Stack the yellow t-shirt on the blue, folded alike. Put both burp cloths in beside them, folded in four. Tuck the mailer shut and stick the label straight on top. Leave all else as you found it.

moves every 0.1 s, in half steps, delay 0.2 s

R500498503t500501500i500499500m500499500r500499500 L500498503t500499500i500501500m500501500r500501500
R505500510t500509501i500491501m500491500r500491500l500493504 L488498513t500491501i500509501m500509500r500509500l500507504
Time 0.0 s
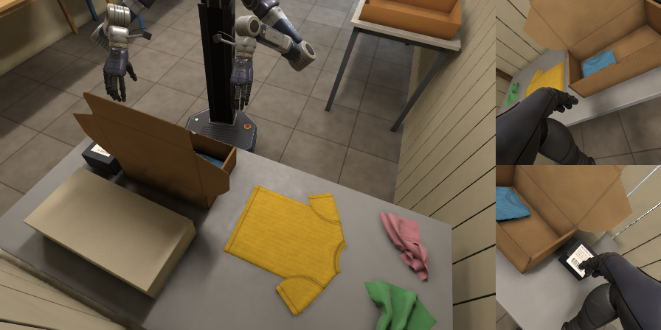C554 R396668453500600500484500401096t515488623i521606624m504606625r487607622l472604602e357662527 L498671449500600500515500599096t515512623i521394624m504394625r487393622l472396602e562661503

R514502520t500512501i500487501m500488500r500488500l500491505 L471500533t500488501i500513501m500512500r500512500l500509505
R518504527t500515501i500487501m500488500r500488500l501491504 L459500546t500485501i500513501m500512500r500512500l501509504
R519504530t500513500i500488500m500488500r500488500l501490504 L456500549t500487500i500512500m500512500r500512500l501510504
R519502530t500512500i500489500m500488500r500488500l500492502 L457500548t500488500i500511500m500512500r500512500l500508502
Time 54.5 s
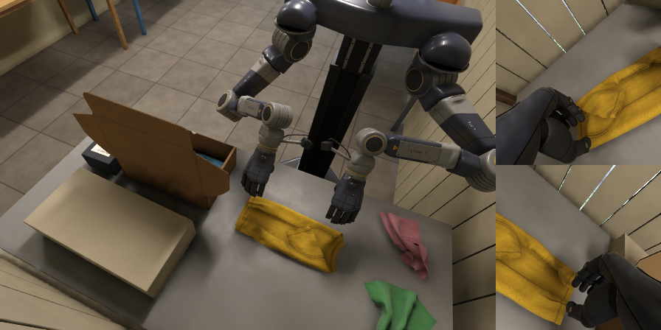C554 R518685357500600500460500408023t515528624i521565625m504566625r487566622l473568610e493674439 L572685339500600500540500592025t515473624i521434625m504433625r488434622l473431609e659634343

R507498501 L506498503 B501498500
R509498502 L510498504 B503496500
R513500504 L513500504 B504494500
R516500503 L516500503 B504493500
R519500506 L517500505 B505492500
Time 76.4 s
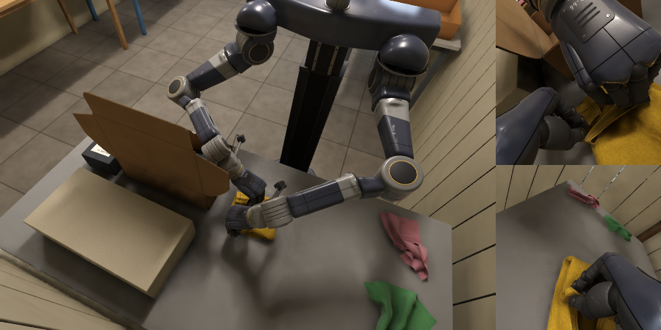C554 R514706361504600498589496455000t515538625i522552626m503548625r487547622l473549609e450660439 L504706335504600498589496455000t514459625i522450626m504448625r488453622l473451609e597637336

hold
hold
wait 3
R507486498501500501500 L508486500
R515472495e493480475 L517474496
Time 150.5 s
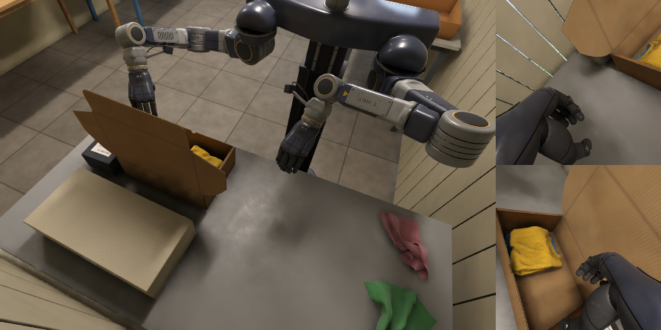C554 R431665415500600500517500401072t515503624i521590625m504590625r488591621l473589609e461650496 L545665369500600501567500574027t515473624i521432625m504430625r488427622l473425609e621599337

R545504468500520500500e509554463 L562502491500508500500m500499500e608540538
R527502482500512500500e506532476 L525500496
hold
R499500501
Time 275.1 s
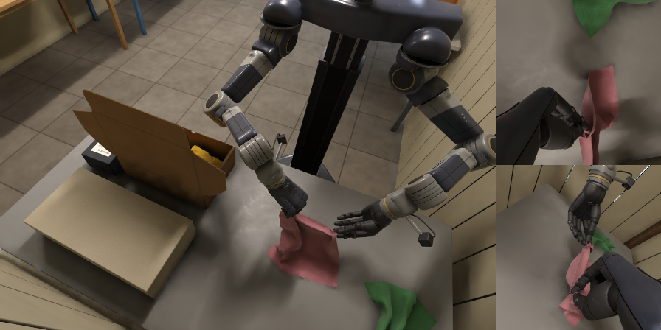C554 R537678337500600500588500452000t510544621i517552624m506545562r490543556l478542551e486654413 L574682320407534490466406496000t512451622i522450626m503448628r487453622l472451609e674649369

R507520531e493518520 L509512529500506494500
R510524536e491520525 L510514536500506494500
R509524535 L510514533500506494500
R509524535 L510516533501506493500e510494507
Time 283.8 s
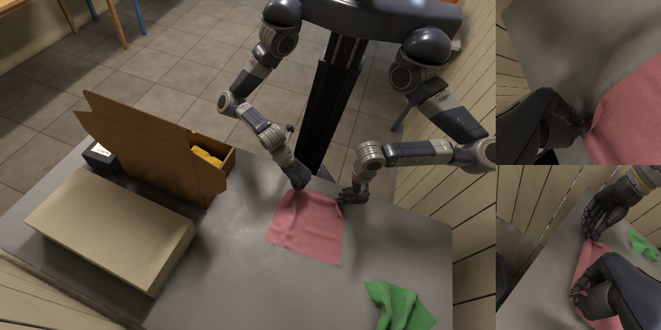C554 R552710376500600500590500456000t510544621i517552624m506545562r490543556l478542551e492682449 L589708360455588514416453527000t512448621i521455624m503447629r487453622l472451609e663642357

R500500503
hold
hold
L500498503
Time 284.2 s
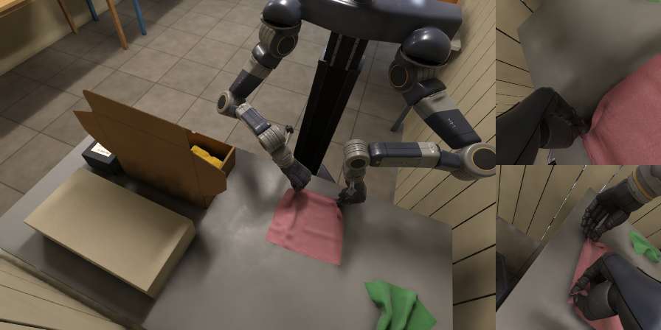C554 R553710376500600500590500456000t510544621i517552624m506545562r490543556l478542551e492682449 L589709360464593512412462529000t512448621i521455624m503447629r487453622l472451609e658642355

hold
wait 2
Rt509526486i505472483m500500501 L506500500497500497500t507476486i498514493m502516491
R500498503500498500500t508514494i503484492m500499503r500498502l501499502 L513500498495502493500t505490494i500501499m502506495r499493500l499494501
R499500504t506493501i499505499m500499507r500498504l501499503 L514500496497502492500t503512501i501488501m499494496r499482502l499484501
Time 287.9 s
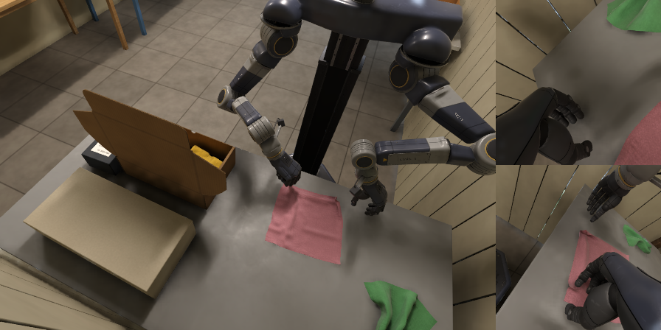C554 R543704380500600499585500447017t515524624i515569626m507544574r490541566l479539559e491682456 L605704352491599506417489554037t515479624i521427625m504427625r488426622l472425609e659628352

R495492479500530497500 L480492490497534500500
R495494479500532497500 L480494490497534500500e493474493
R495496479500532497500 L481496491496534502500e496476496
R495496479499532499500 L480496490497536503500e503476500
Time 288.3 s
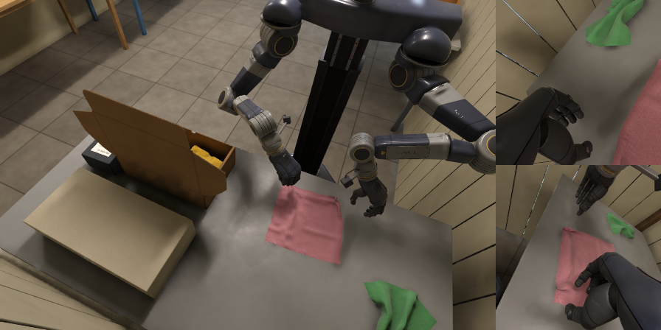C554 R542701375501600500571499429017t515524624i515569626m507544574r490541566l479539559e493683455 L601701349494600505433492574037t515479624i521427625m504427625r488426622l472425609e656623350

R495494479500532500500e507502493 L480494490499536501500
R495494479501532499500e504502487 L481494488496534502500
R493496478500532497500e508504488 L480496490496534502500
R493496478500532497500 L480494490496534502500
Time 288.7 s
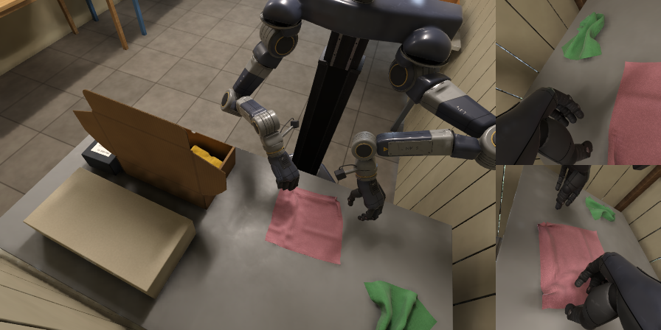C554 R541700370503600500551499414017t515524624i515569626m507544574r490541566l479539559e495684454 L596700347494600504456493589037t515479624i521427625m504427625r488426622l472425609e657619350

R495494479501532499500 L480494490497534500500
R496494480500532500500 L480494490499534501500
R495496479499532499500 L480496490497534503500e509476505
R495496479500532497500 L480496490496534502500
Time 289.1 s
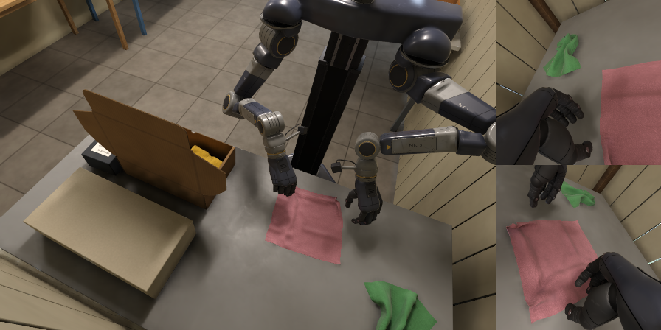C554 R540699365504600500531499405017t515524624i515569626m507544574r490541566l479539559e497685450 L592700344494600504478495597037t515479624i521427625m504427625r488426622l472425609e658615351

R495494479501532499500 L480494490496536502500
R495494479500532500500 L478494488497536503500
R495494479499532499500 L481494488497534503500
R495496479500532497500 L481494488496534502500e507478507
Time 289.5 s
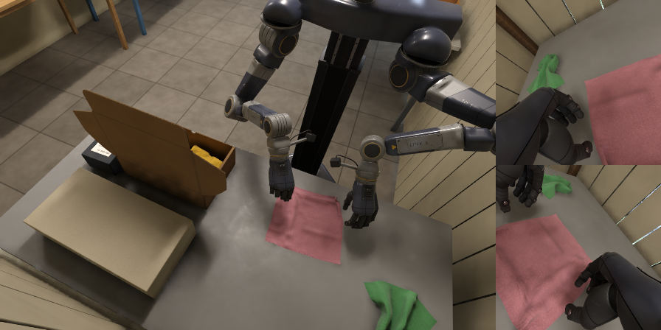C554 R538698359505600499503499400017t515524624i515569626m507544574r490541566l479539559e499685445 L587699341494600503508497600037t515479624i521427625m504427625r488426622l472425609e660610352

R495496479501532499500 L480494490496534502500e503478505
R495494479501532499500 L477494490497534500500e502480504
R495496485499526499500 L484496491499526501500e502484504
L494498497499512501500
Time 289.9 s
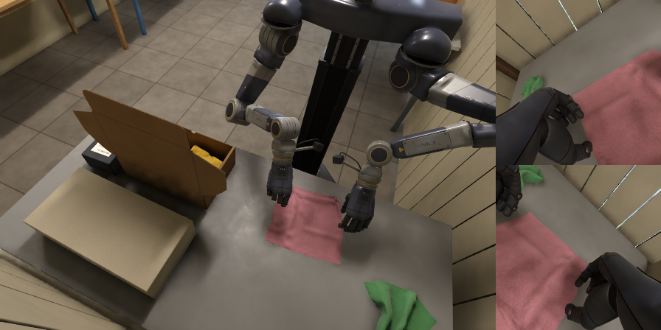C554 R537697354507600498479500402017t515524624i515569626m507544574r490541566l479539559e500683439 L582698338494600502534500594037t515479624i521427625m504427625r488426622l472425609e661605354

R499498501500502500500 L500498503
R500498503 L499498504
hold
Rt500499500i500502500m500500501
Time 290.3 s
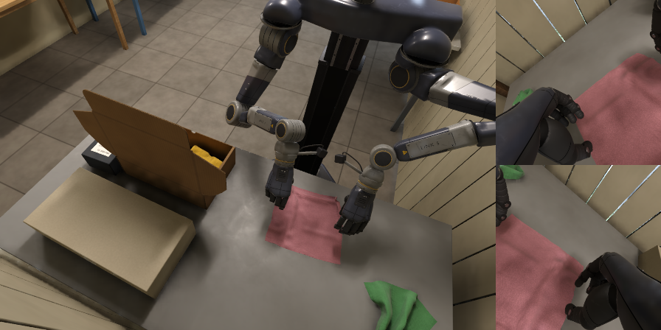C554 R537697353507600497473499404017t515524624i515569626m507544574r490541566l479539559e501683437 L582697337494600502540500592037t515479624i521427625m504427625r488426622l472425609e662604354

Rt500492501i500511501m499501511r500500503l500499501
Rt500479502i500523501m498509532r499501525l501497515
Rt500472500i504528499m497538546r496526551l499509538
Rt500473497i504523497m497559536r496552550l494542546
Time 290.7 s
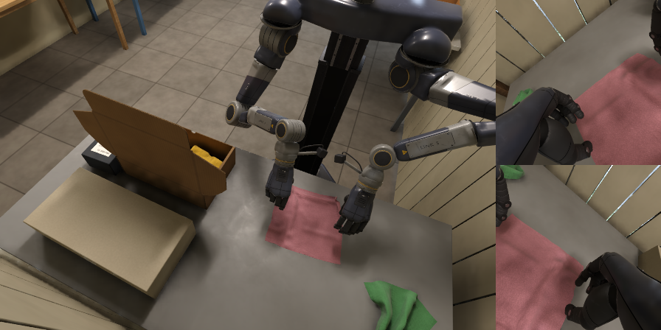C554 R537697353507600498473499404026t515519625i515577627m506543582r490540569l479538561e501683437 L581697337494600502539500592037t515479624i521427625m504427625r488426622l472425609e662604354

Ri505513497m500550516r498562526l492562526
Rl495549504
Rm501509500r501519497l499526493
Rm500503500l500510496
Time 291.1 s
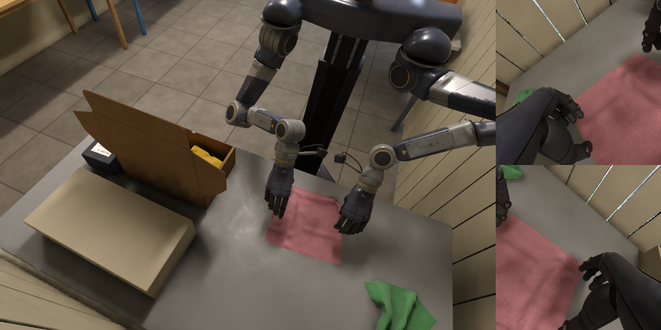C554 R537697353507600498473499404096t515489623i521605624m504603625r487601623l472594607e501683437 L581697337494600502539500592037t515479624i521427625m504427625r488426622l472425609e662604354

Rl500505497
hold
hold
hold
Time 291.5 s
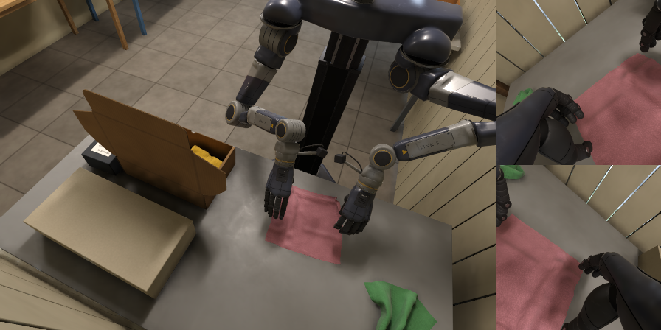C554 R537697353507600498473499404096t515488623i521606624m504606625r487607621l472602603e501683437 L581697337494600502539500592037t515479624i521427625m504427625r488426622l472425609e662604354

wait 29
R499504501t500509502i500492502m500496500r500495500l500495502 L500504503t500499500i500501500r500501500l500501500
R499510501t500516502i500483502m500488500r500487500l500489505 L500510503m500501500
R500512503t500515501i500484501m500488500r500487500l500488504 L500512500
R500512503t500510500i500489500m500489500r500487500l499488502 L500510500
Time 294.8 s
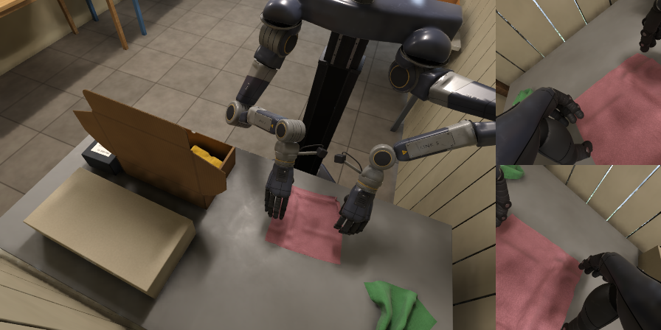C554 R537698353507600498473499404094t515493624i521600625m504604625r487604621l473596606e501683438 L582698338494600502539500592037t515479624i521428625m504427625r488426622l472425609e662606354

R501512501t500508500i500489500m500488500r500487500l500488500 L500510503
R501512501t500510500i500488500m500488500r500487500l500489500 L500510503
R500512500t500510500i500489500m500488500r500488500l500496500 L499512501
R499510501t500508500i500495500m500488500r500490500l500497500 L499512501
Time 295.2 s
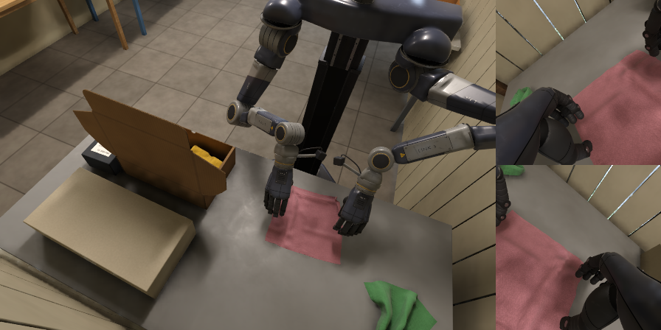C554 R537701353507600498473499404061t515508625i521582626m504587626r487585621l473579609e502684440 L582701337494600502539500592036t515479624i521428625m504428625r488427622l472425609e662608353

R499510501t500508500i500496500m500495500r500495500 L500510503
R500512500t500503500m500495500r500497500 L501510501
R501512501m500498500 L501512501
R501510501t500505498i500496499m500496499 L499512501
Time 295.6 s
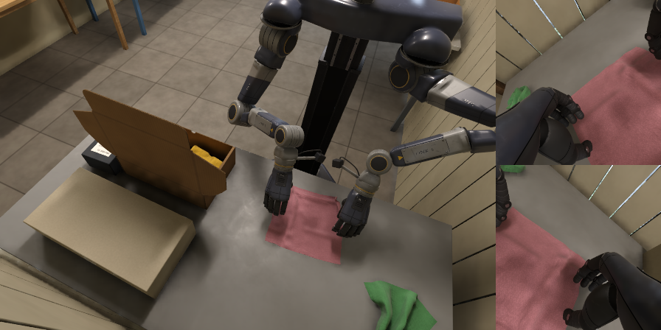C554 R537704353506600498474499404039t515520625i521573626m504575626r487574621l473575609e503685441 L582704337494600502539500592036t515479624i521428625m504428625r488427622l472425609e662611353

R500510503t500502500i500500499m500499500 L499510501
R499512501t500501500i500501500e496498502 L500510503e494504497
R500512500 L500510503
R500510500 L499510501
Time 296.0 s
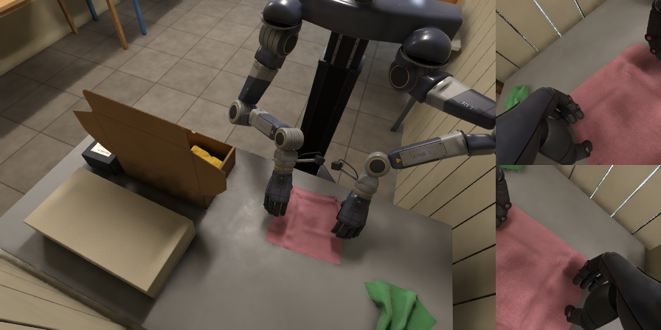C554 R537707353507600498474499404035t515522624i521572625m504572625r487573621l473575609e503686442 L582707337494600502539500592036t515479624i521428625m504428625r488427622l472425609e661614353

R501510501 L500510500
R500512503 L501510501
R500512503501500499500 L500512503
R499510501 L500510503
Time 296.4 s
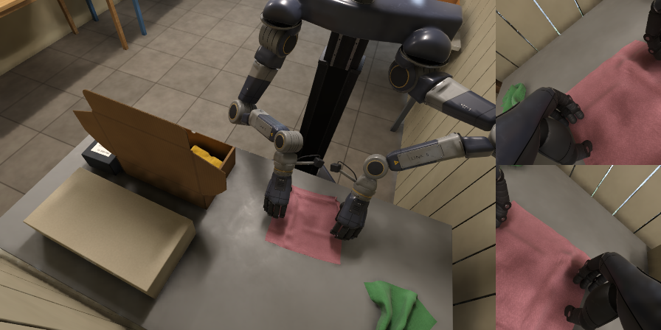C554 R537709352507600497474499404036t515522625i521572625m504572626r487573621l473575609e504686443 L582709337494600502539500592036t515479624i521428625m504428625r488427622l472425609e661616352

R500506500500500500500 L499506501
hold
R500498503
hold
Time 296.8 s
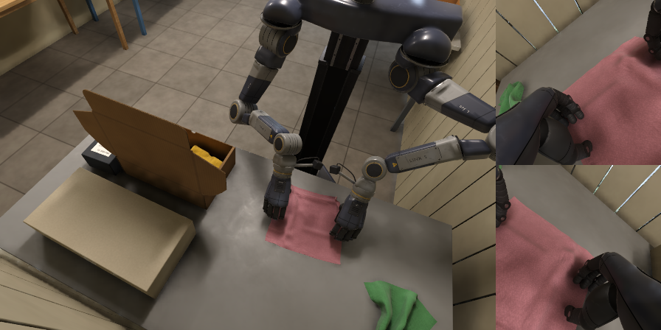C554 R537711352507600498474500404036t515522625i521572625m504572626r487573621l473575609e504686444 L581711337494600502539500592036t515479624i521428625m504428625r488427622l472425609e661618352

hold
R500504503 L501502501
R500510503 L501506501
R499510501
R500508503
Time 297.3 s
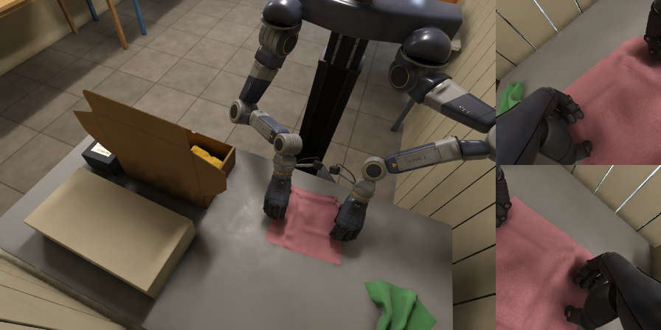C554 R537712352507600498474500404036t515522625i521572625m504572625r487573621l473575609e504687444 L582712337493600502539501592035t515479624i521428625m504428625r488427622l472425609e661618352

R500508503
L499502501503500500500
L499504501
R500506503m499501501
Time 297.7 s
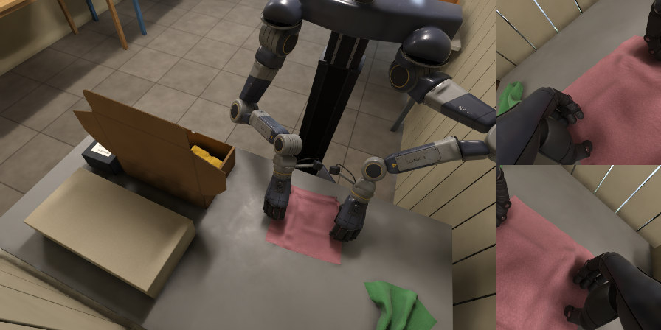C554 R537712352507600497474499404036t515522624i521572625m504572625r487573621l473575609e504687444 L582712337493600503539500592035t515479624i521428625m504428625r488427622l472425609e661618352

L500504503500500500500m500499501
hold
Rt500499500m500502501
Lm500498501
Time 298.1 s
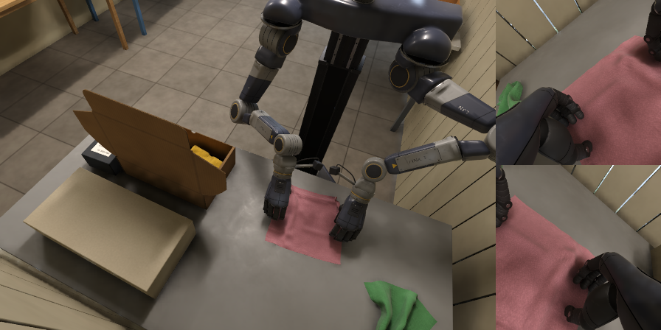C554 R537712352507600498474499404036t515521624i521572625m504572625r487573621l473575609e504687444 L582712337493600502539500592035t515479624i521428625m504428625r488427622l472425609e661618352

Rt500504500i500496500m500497501r500496500l500496500 Lt500497500i500504500m500503501r500505500l500504500
Rt500505500i500495500m500496501r500495500 Lt500496500i500505500m500504501r500506500
Ri500495500m500496500r500495500l500495500 Lt500496500i500505500r500506500l500505500
Rt500505500i500495500m500495500r500495500l500495500 Lt500496500i500505500m500504500r500506500l500505500
Rt500504500i500495500m500496500r500495500l500495500 Lt500496500i500505500m500504500r500506500l500505500
Rt500505500i500495500m500496501r500495500l500495500 Li500505500m500504500r500506500l500506500
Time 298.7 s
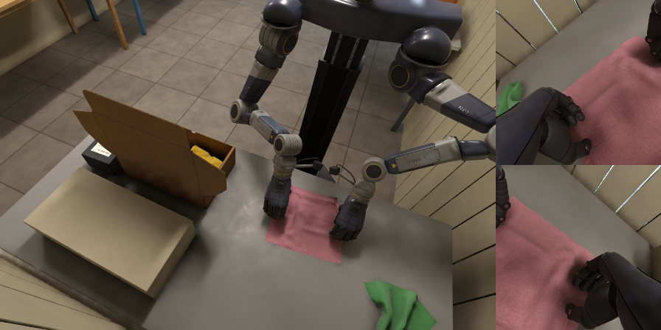C554 R537712352507600498474499404027t515525624i521567625m504567625r487568621l473570609e504687444 L581712337493600502539501592027t515475624i521433625m504433625r488433622l472430609e661618352

Rt500505500i500495500m500496501r500495500l500495500 Lt500496500i500505500m500504501r500506500l500506500
Rt500505500i500495500m500496501r500495500l500495500 Lt500496500i500505500m500504501r500506500l500506500
Rt500505500i500495500m500496501r500495500l500495500 Lt500496500i500506500m500504501r500506500l500506500
Rt500505500i500495500m500496501r500495500l500495500 Lt500496500i500506500m500504501r500506499l500506500
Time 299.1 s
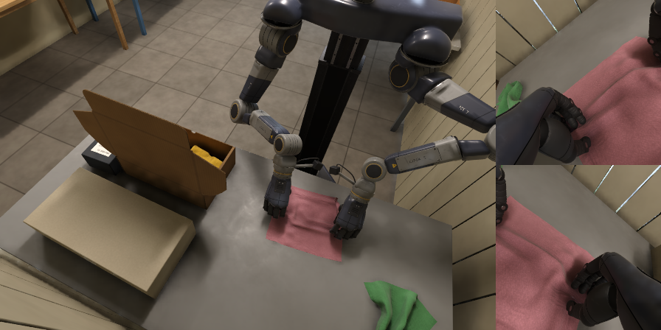C554 R537712352507600498474500404014t515532625i521560626m504560625r487560621l472562609e504687444 L581712337493600503540500592016t515471624i521441626m504439625r488442622l472439609e661618352

Rt500505500i500494500m500496501r500495500l500495500 Lt500495500i500506500m500504501r500506499l500506500
R500504503t500505500i500494500m500496501r500495500l500495500 Lt500495500i500506499m500504500r500506500l501506500
Rt500505499i500494499m500496500r500495500l500494500 Lt500495500i500506499m500504500r500505500l501506500
R500506500t499506500i500494499m500495500r500495500l500494500 Lt500494500i500505499m500504500
